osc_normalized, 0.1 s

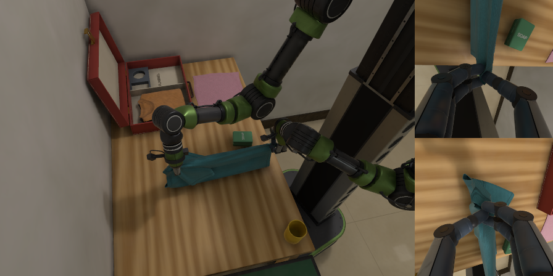R 583 -215 173, -7 -25 -97, -26 -93 26, 0, tips 0 -1 140, 12 5 145, -12 3 143. L 222 -112 173, -7 -25 -97, -26 -93 26, 0, tips 0 5 141, 12 -7 144, -12 -6 144. Base. Camera 756 299 1050, -30 -51 -80, -87 50 1

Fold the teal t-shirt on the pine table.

[0.005, 0.019, -0.012, 0.000, 0.000, 0.000, 1.00, 0.000, 0.000, 0.000, 0.000, 0.000, 0.000, 0.000, 0.000, 0.000, 0.005, 0.019, -0.006, 0.000, 0.000, 0.000, 1.00, 0.000, 0.000, 0.000, 0.000, 0.000, 0.000, 0.000, 0.000, 0.000, 0.000, 0.000, 0.000]
